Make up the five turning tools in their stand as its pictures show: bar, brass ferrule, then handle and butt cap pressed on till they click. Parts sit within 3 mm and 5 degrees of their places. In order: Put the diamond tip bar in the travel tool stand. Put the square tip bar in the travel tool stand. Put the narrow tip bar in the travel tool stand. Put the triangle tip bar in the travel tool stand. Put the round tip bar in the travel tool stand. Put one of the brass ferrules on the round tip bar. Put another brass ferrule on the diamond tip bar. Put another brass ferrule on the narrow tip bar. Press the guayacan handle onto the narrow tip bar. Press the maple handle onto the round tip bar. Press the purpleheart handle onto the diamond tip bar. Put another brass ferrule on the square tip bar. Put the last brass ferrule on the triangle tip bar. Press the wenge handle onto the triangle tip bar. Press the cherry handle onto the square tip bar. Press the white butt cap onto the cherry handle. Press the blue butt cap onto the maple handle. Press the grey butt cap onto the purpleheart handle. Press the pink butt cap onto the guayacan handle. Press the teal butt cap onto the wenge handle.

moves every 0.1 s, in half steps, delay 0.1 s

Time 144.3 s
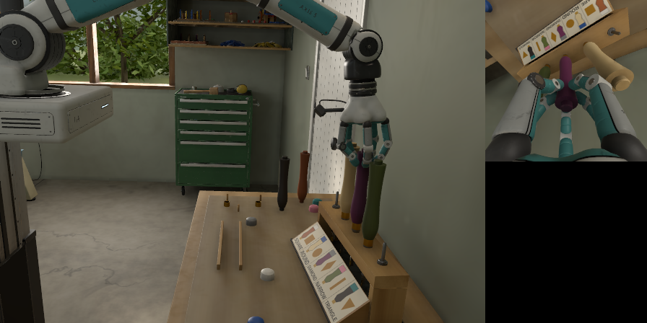C516 R572566485512599496597489522025t500480644i519494645m512517645r488517645l481494644e469467479

R494470497
R497484497
R497494497m480472475r521471474l532511476
hold
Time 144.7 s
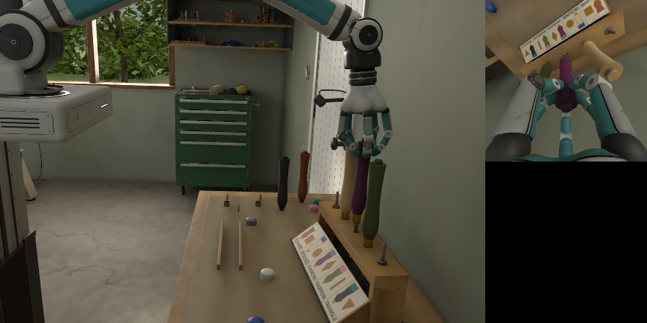C516 R571562485512599496597489522025t500480644i519494645m512517645r488517645l481494644e468465479

hold
R497510497
R497522497
R496528498
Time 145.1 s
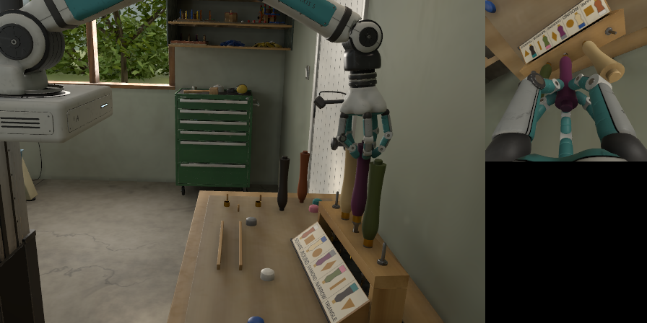C516 R571565485512599496597489522025t500480644i519494645m512517645r487517645l481494644e468466479

R496522498
R497514497
R497506497
R497502497
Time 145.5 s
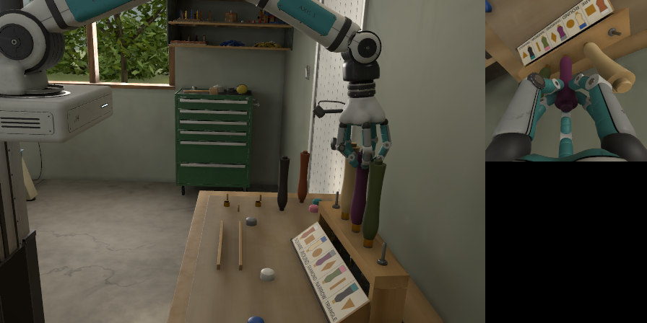C516 R571569485512599496597489522025t500480644i519494645m512517645r487517645l481494644e469468479

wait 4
R496500498
hold
hold
hold
Rt500512493i481506489m489485490r512484489l518506490
Rt500499500i499500500m500499500r500499500l501500500
Ri501500500m500501500r500501500l499500500
R497502497
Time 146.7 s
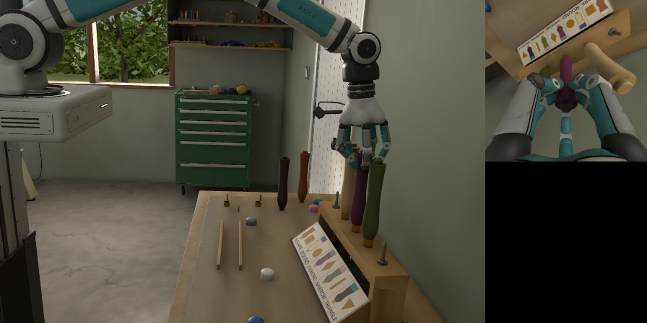C516 R571569485512599496597489522028t500478645i520493646m513518645r487518646l479493645e469468479

Rt500500499i500500499m500500499r500500499l500500499
Rr500500499
Rt500497500i502499500m501501500r499501500l498499500
Rr499501500
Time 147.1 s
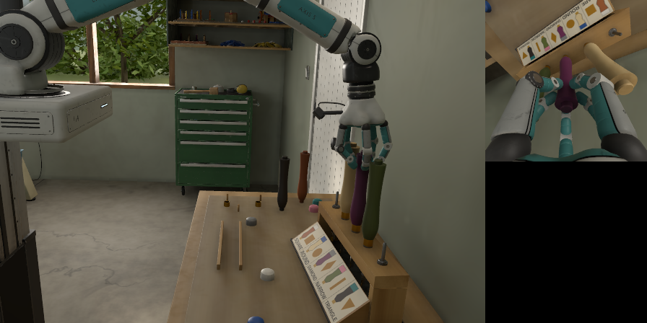C516 R571570485512599496597489522031t500477644i522493645m514519645r486519646l478493645e469468479

Rm501501500r499501500
Rt500501500
Rt500501500
Rt500498501i502499501m501501501r499502501l498499501
Rt500496502i503499501m502502501
Ri503499501r499502501l497499501
Rm502502501
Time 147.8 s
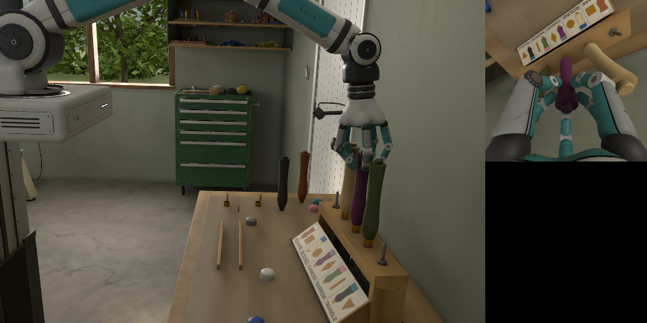C516 R571570485512599496597489522037t500473646i525492646m516522646r484522646l475492646e469468479

Rt500499500i502499500r499501500
Rt500499500
Ri501500500
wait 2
R497488497
R496476498
R496458498
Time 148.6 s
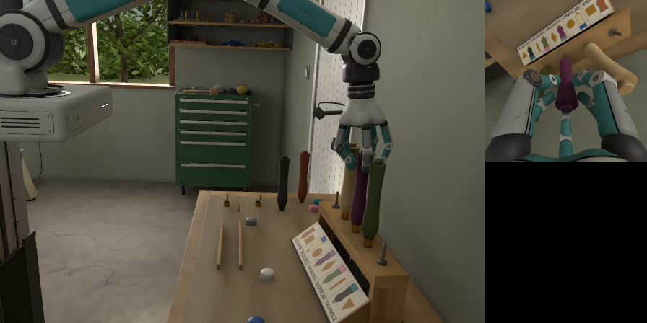C516 R571568485512599496597489522040t500472646i527491646m517523647r483523646l474491646e469467479

R499446499
R499438499
R497440497
R497452497
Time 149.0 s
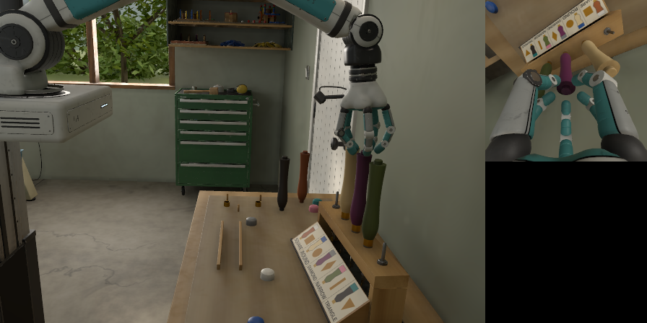C516 R571557485512599496597489522040t500472646i527491646m517523647r483523646l474491646e466462479

R497470497
R497486497
hold
hold
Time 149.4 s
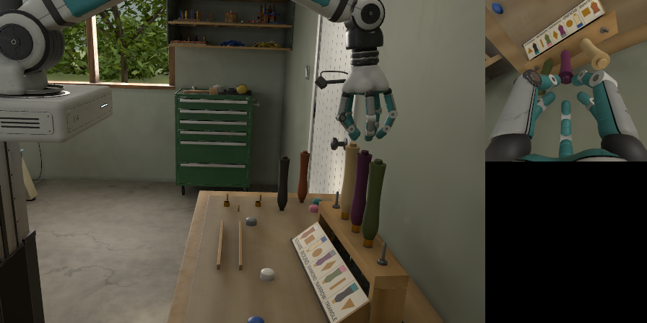C516 R571552485512599496597489522040t500472646i527491646m517523647r483523646l474491646e466461479

Rt500510500i496501500m499499500r501499500l503501500
Rt500512500
Rt500521492
Rt500527482
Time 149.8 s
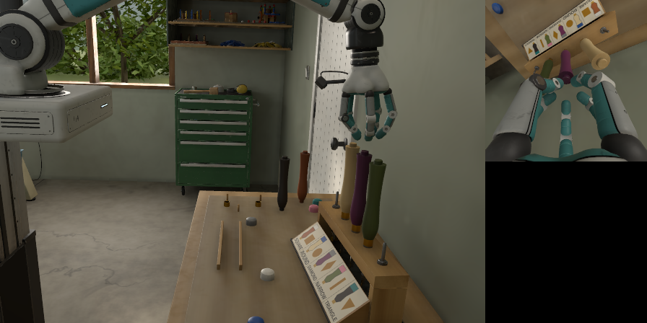C516 R571552485512599496597489522030t500485645i524492646m516522647r484522646l476492646e466461479

Rt500526480
Rt500521482
Rt500516484
Rt500514485l500500501
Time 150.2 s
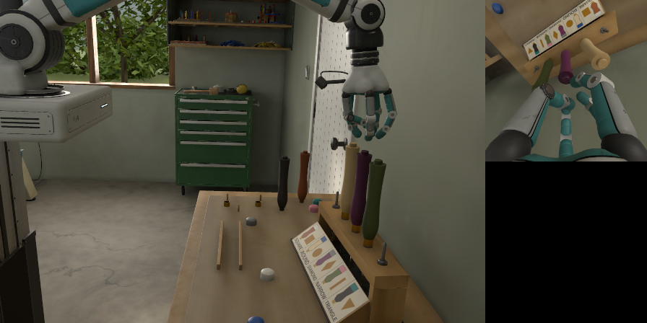C516 R571552485512599496597489522030t500515622i523492646m516522647r484522646l476492646e466461479

Rt500513480
Rt500509483
Rt500504490
Rt500501495
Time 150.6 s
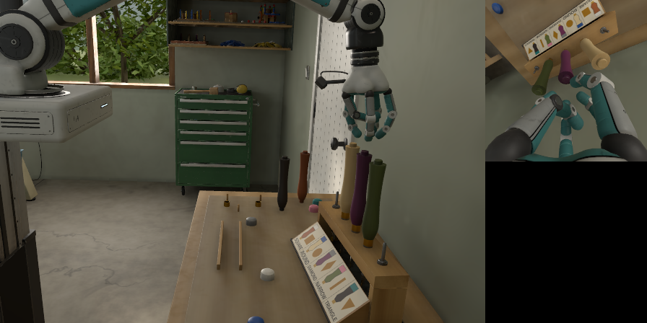C516 R571552485512599496597489522038t500528601i523492646m516522647r484522646l476492647e466461479

R496498498t500499499
R490498507t500499499
R480498516501500499500t500500498
R465496533502502496500
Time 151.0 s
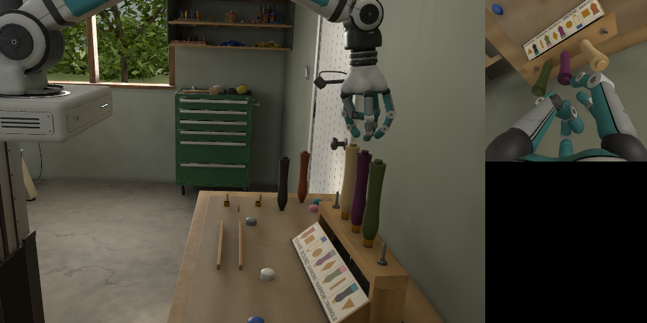C516 R570552487512599496597489522038t500527599i523492646m516522647r484522646l476492647e464459480

R450496549502504496500
R438496566503504494500
R434498572502504493500
R433498578503504492500t500500501
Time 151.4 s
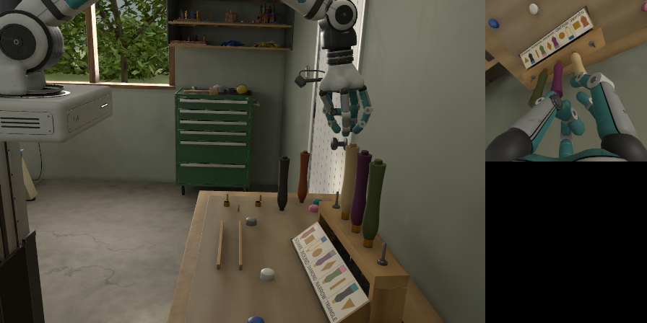C516 R558552500517599497597484519038t500528598i523492646m516522647r484522646l476492647e455449485

R433500581505504493500t500500502
R437510582503504494500
R442522584502504493500
R443544586502504493500
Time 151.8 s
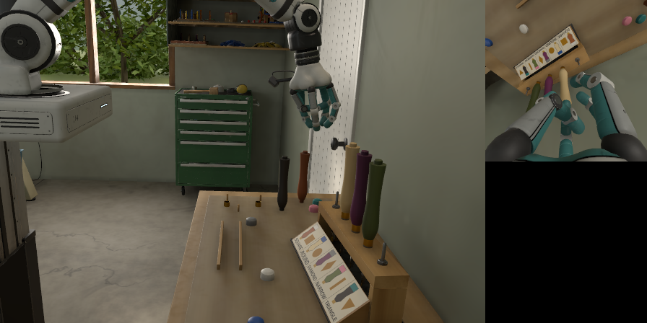C516 R545555518522597498596478516038t500528600i523492646m516522647r484522646l476492647e447442492

R444562587505504493500
R448578589505504493500
R453584590503504492500t500500502
R454586592503504492500t500500501
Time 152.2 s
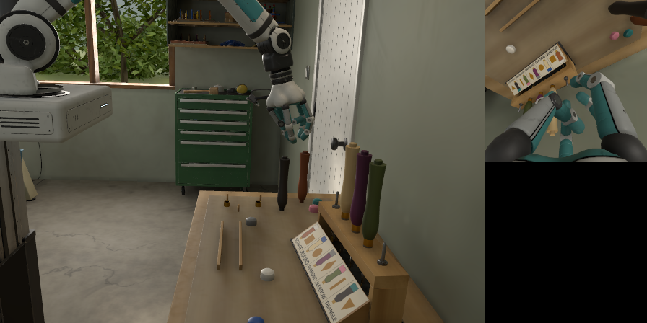C516 R535570538528596499595473513038t500528600i523492646m516522647r484522646l476492647e447446502

R455586593505504493500
R460586595505504493500t500500499
R464588596503504492500
R467588596503504492500
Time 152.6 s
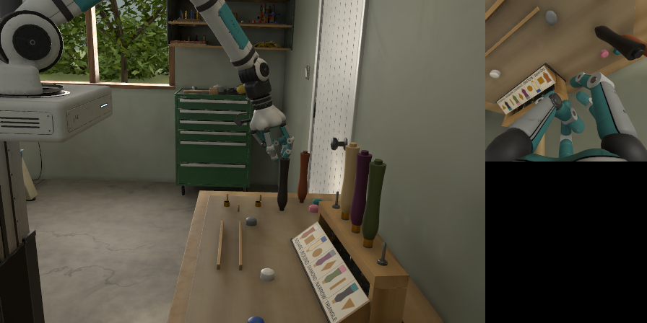C516 R526590559533594500594467509038t500528600i523492646m516522647r484522646l476492647e449457516

R468588598505504493500
R474586598505504493500t500500501
R476586598503504492500
R479586595503504492500t500500499
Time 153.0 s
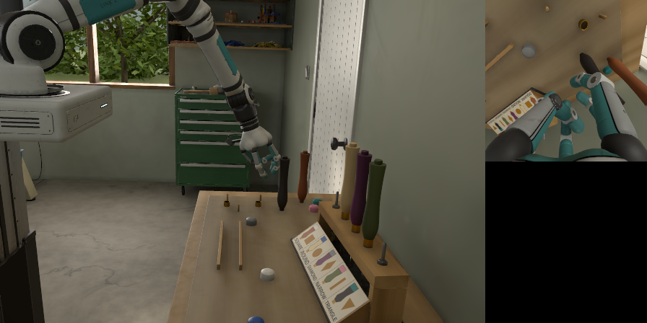C516 R521609581537593500593463505038t500528601i523492646m516522647r484522646l476492647e449475531

R481584591503504492500t500500499
R487576575505504493500
R492564553
R496544531503502497500
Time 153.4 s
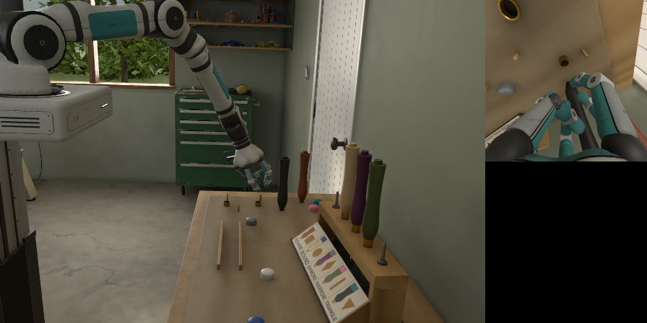C516 R518626597541591501591459502038t500528600i523492646m516522647r484522646l476492647e447496541

R497526511t500500501
R499510501
hold
Rt500500499
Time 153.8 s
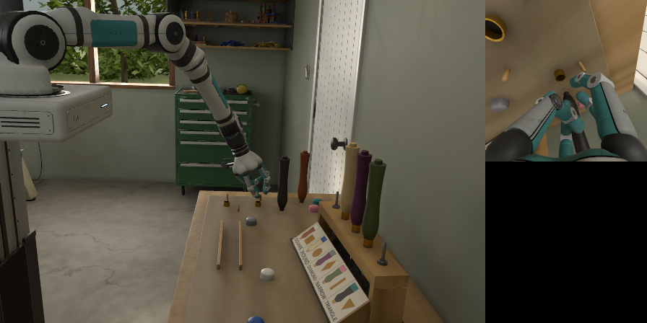C516 R518630599542591501591458501038t500528601i523492646m516522647r484522646l476492647e446501542

hold
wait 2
R499506496499500499500t500500502
R500516494t500500501
R500526497
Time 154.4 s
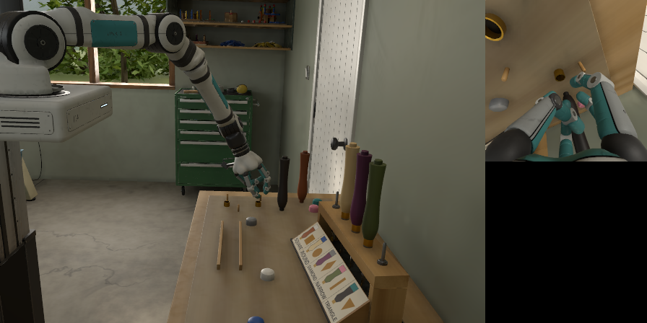C516 R518631599542591501591458502038t500528601i523492646m516522647r484522646l476492647e446503542

R499528499t500500499
R497526497
R497518497
R499510499
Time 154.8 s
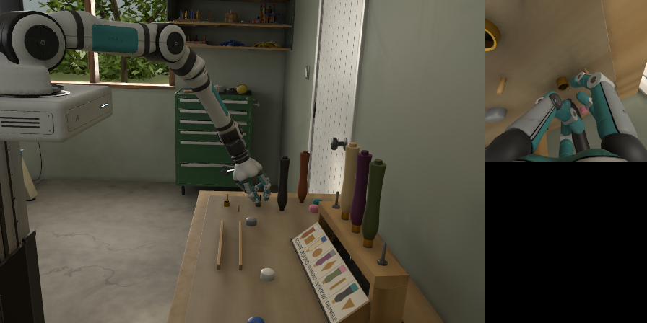C516 R518637599542591500591458502038t500528600i523492646m516522647r484522646l476492647e446508542

R499504499t500500501
R497500497
R497498497t500501500
Rt500500499
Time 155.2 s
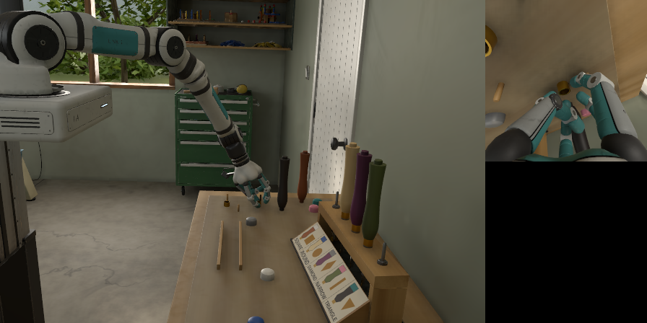C516 R518639599542591501591458502038t500528601i523492646m516522647r484522646l476492647e446509542

hold
Ri497501500l503501500
hold
Rt500500502i497501500l503501500
Rt500500501i497501500l503501500
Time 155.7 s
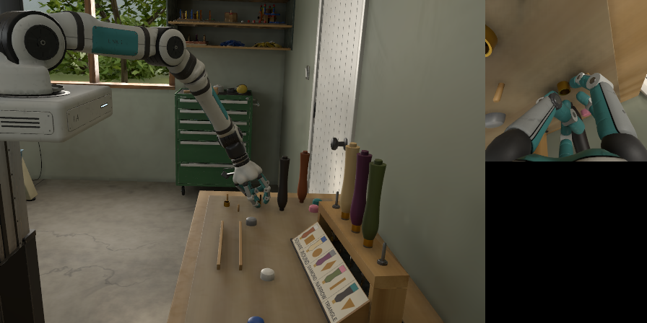C516 R518639599542591501591458502038t500528600i521493646m516522647r484522646l478493647e446509542

Ri497501500l503501500
Rt500500499i497501500l503501500
Ri497501500l503501500
Ri497501500l503501500
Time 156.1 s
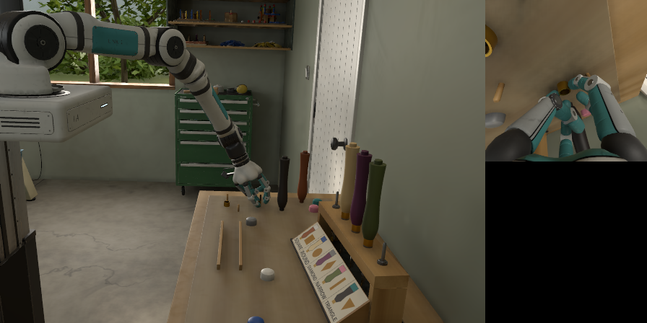C516 R518639599542591501591458502038t500528600i517494647m516522647r484522646l482494647e446509542

Ri497501500l503501500
Rt500500501i497501500l503501500
Ri497501500l503501500
Rt500500499l504500499
Rt500500499i496500500l506500498
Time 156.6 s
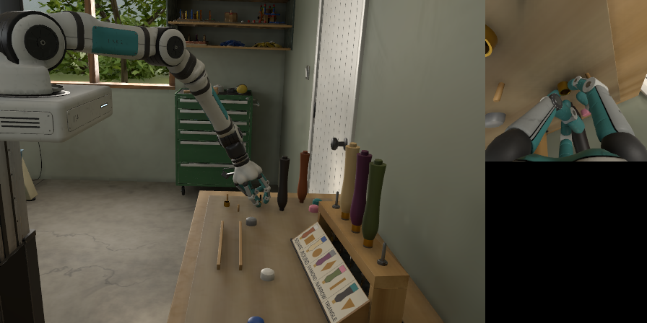C516 R518639599542591501591458502038t500528601i517495648m516522647r484522646l483495648e446509542

R497496497i495499499l508500497
R497488497i493499498l508500496
R497478494
R496466481497498503500
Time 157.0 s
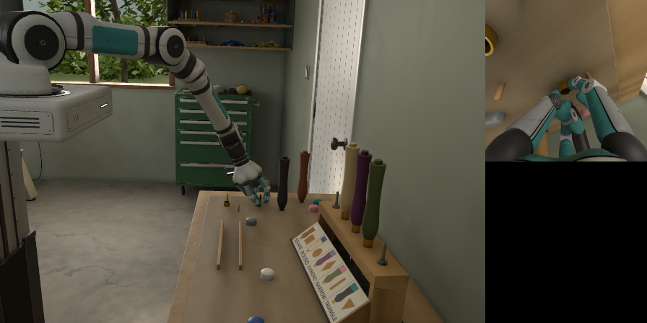C516 R518638599542591501591458502038t500528600i517494649m516522647r484522646l484495648e446507542

R496462460494498505500
R497456432491498508500i496502498l504502498
R502452408490498512500l506502497
R515448396492498512500i495503497l507503496
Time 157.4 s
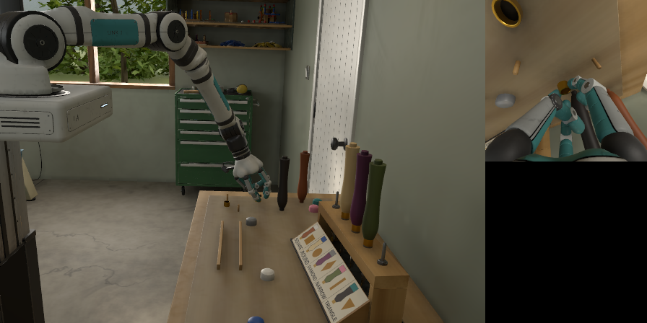C516 R518630588538592497592462505038t500528600i518495649m516522647r484522646l484496648e450493538

R530446391494500511500i493502497l508501496
R545446393497502508500i492501496
R558446400501504504500t500500501i491499496l508498497
R567446408503504500500
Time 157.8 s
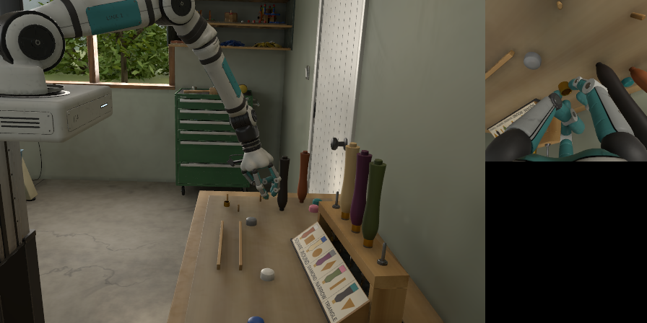C516 R526619566532595494595469506038t500528600i518496649m516522647r484522646l485496647e456480526

R574444412504504499500
R578446417504502496500
R582446421505502493500
R585446424505502490500
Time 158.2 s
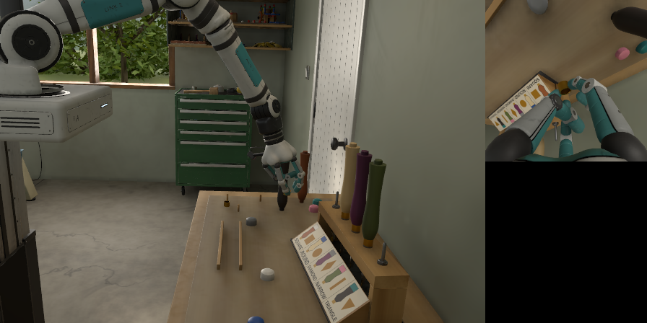C516 R542608548533594497594467503038t500528601i517495649m516522647r484522646l485494648e462473513

R584444423505500490500
R578446420505500490500
R572448422503500489500
R554460434500500492500
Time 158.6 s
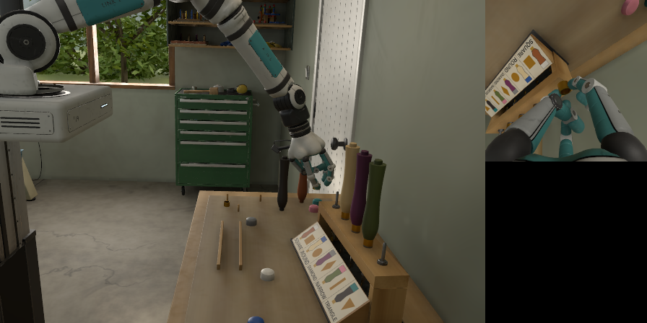C516 R561596532539592500592461501038t500528601i517495649m516522647r484522646l485494648e465470502

R536474450500500494500
R520492471
R506506486
R499508496
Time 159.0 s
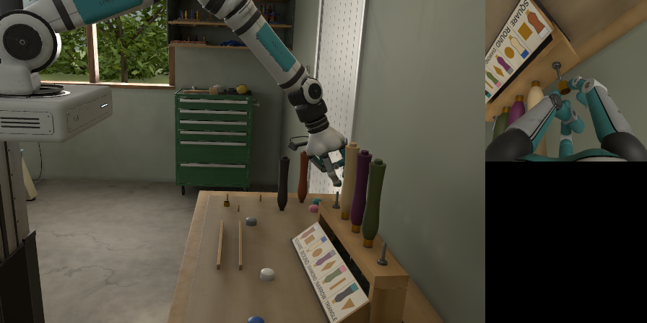C516 R568593523542591501591458502038t500528601i517495649m516522647r484522646l485494648e467470498

hold
hold
hold
hold
hold
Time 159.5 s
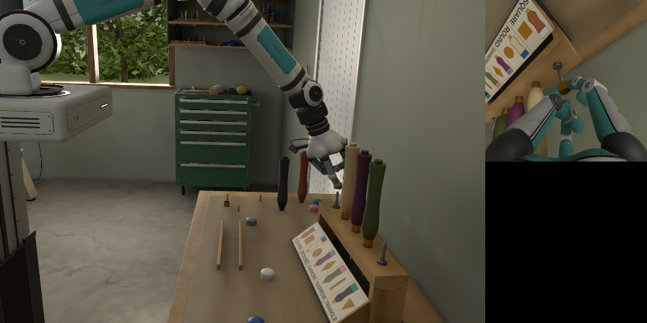C516 R568594523543591501590457501038t500528601i517495649m516522647r484522646l485494648e467471498

hold
R499502496504500499500
R497508494509500498500
R497516494509500498500
R497522494507500499500
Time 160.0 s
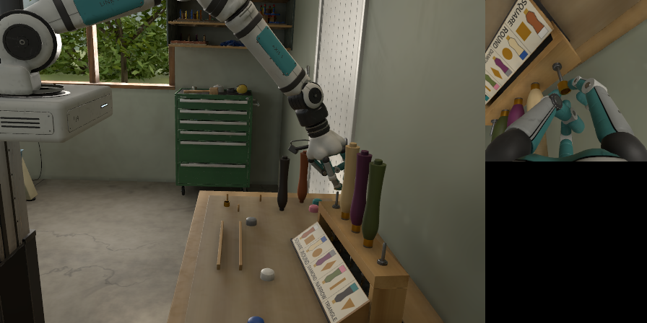C516 R568595522543590504590457500038t500528601i517495649m516522647r484522646l485494648e468471497

R499528496
R499530499
R497530500
R497526500
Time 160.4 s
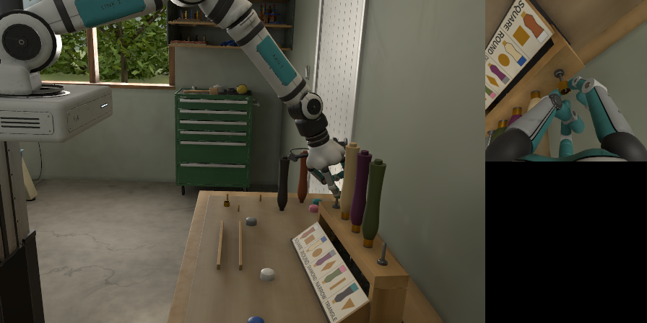C516 R568602522543590506590457499038t500528601i517495649m516522647r484522646l485494648e470476497

R497518497
R497508497
R497502497
hold
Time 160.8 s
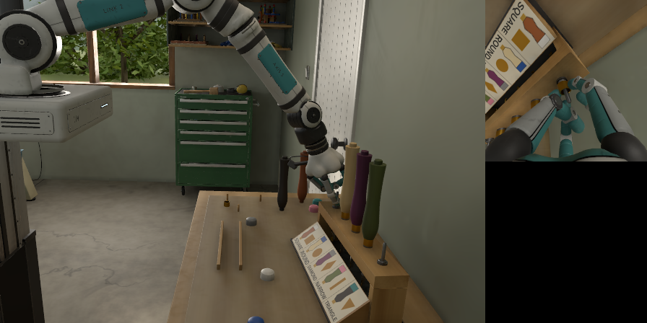C516 R568605522544590506590456499038t500528601i517495649m516522647r484522646l485494648e470478497

R499498499
hold
Rt500500499i503499500l497499500
hold
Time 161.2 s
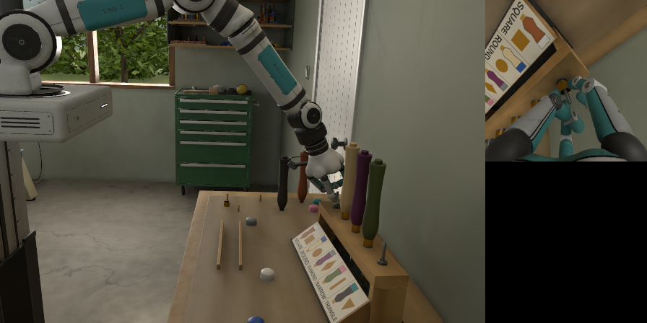C516 R568606522544590506590456499038t500528601i518495649m516522647r484522646l484494648e470478497

Ri503499500l497499500
Ri504499500l497499500
Ri503499500l497499500
Ri503499500l497499500
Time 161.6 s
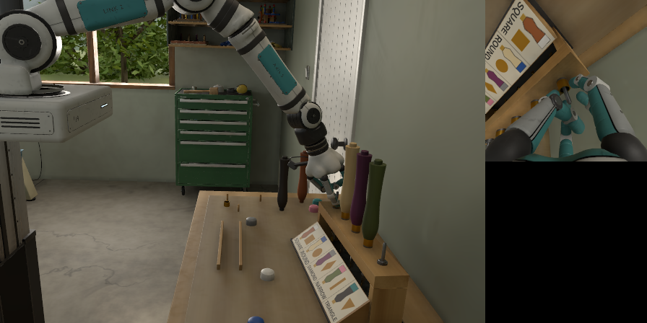C516 R568606522544590506590456499038t500528600i522493649m516522647r484522646l481493648e470478497

Ri503499500l497499500
Rl497500499
Ri501499499
Rt500500502
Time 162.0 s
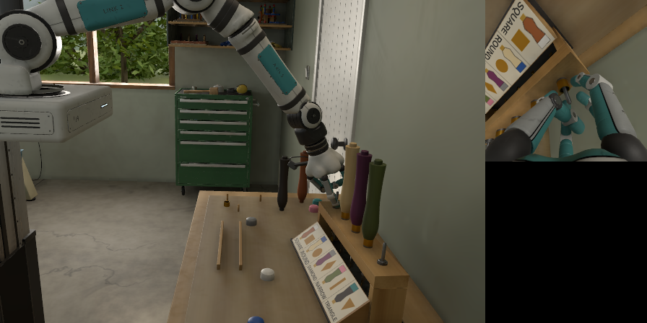C516 R568606522544590506590456499038t500528600i524492648m516522647r484522646l478493647e470478497

Rt500500501
Ri499500499
Rt500500499
R497496497
R497486497
R496474498
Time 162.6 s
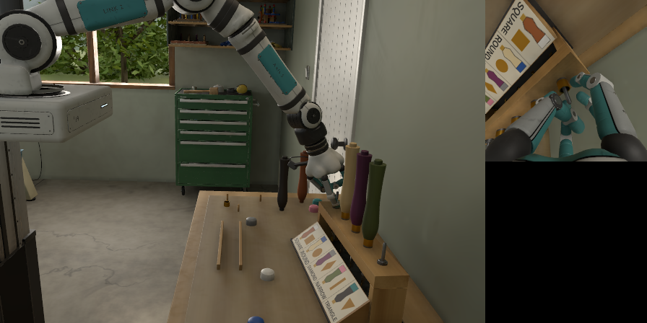C516 R568605522544590506590456499038t500528600i523492647m516522647r484522646l477493647e470477497

R491458505500498500500t500500502
R484450515t500500501
R463458531500496503500t500500499
R444476549497492506500
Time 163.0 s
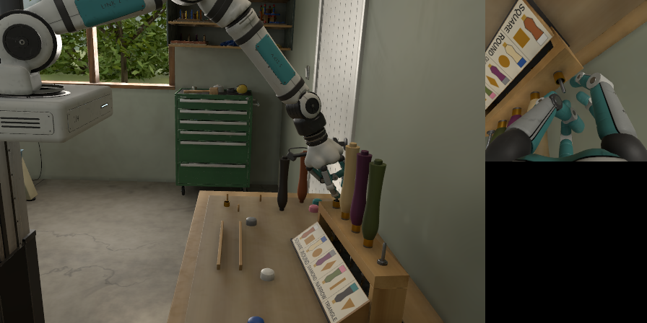C516 R566597525543590506590456500038t500528601i523492647m516522647r484522646l477493647e466470498

R428498567497490506500t500500499
R419516578497490506500
R415530582497490506500t500500501
R415538582497488506500t500500502
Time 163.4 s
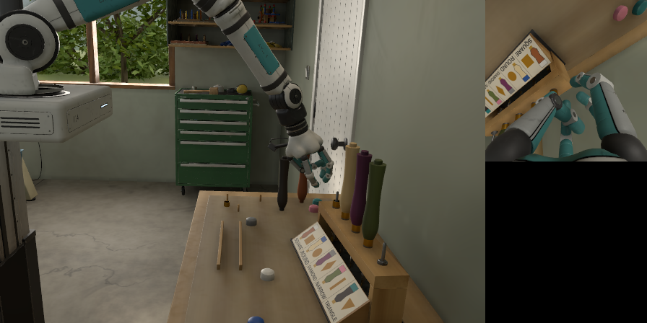C516 R550598540539592507591460507039t500528600i523492647m516522647r484522646l477493647e461466507

R413542580498488507500t500500501
R413540580498488507500t500500499
R411540580498488507500
R412540582498488507500
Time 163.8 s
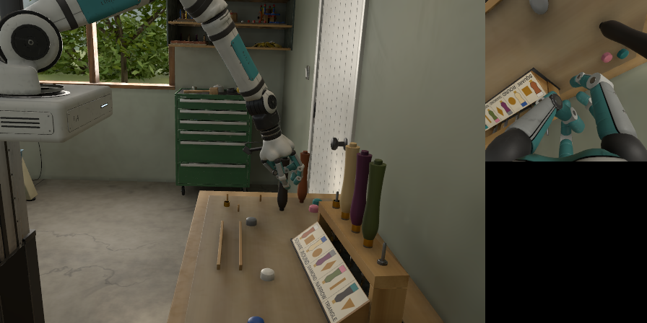C516 R532607558534594508592465516039t500528600i523492647m516522647r484522646l477493647e456469518

R415540582497490506500
R413542580497490506500t500500501
R413540580498488507500t500500502
R413540580497488508500t500500501
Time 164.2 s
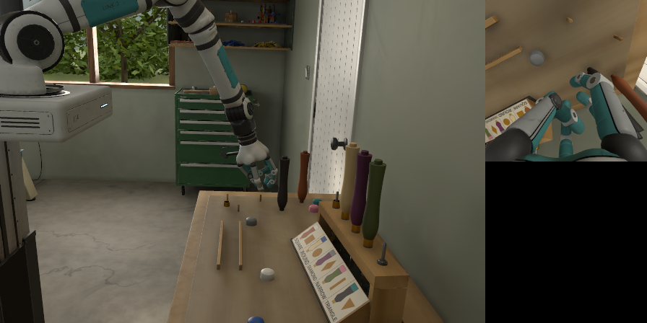C516 R514617576529595508592469525039t500528600i523492647m516522647r484522646l477493647e450475530

R416538580498488507500t500500499
R419538575498488507500
R433532560498492504500
R450524543500494503500
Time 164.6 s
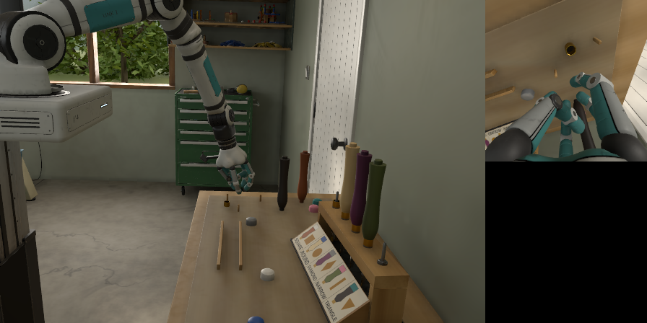C516 R496625593524597508591475533039t500528600i523492647m516522647r484522646l477493647e443483540

R472520523
R488518508501498501500t500500502
R497510500t500500501
Rt500500499
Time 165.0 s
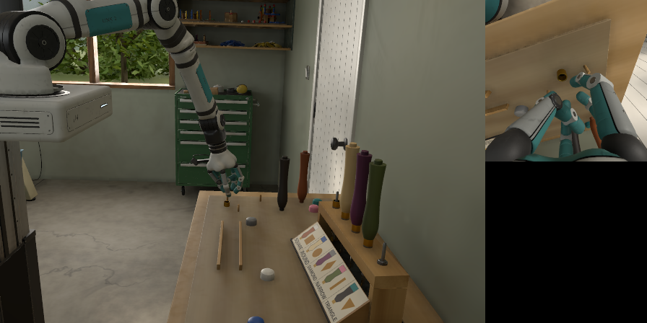C516 R491630597523597509590476535039t500528601i523492647m516522647r484522646l477493647e441487543

R497498497500500500500t500500499
hold
hold
hold
R499506499t500500502
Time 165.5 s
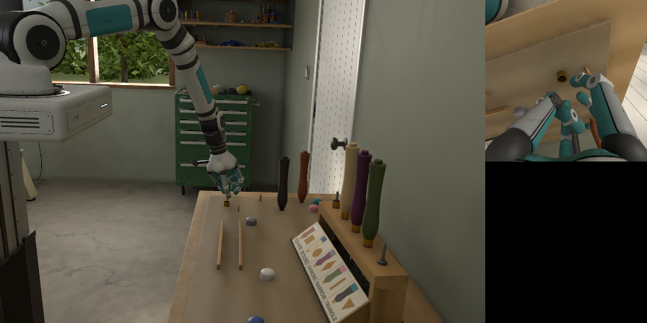C516 R491630597522597509591476535039t500528600i523492647m516522647r484522646l477493647e441487543

R499516499t500500501
R497526497t500500499
R499528499
R499526499
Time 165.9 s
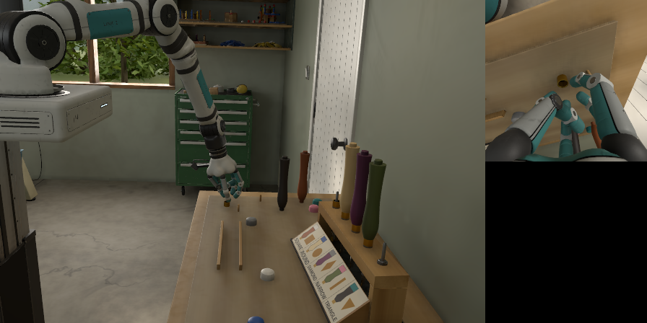C516 R491636597522597509591476535039t500528600i523492647m516522647r484522646l477493647e442492544

R497520497
R497512497t500500501
R499504499t500500502
R499500499t500500501
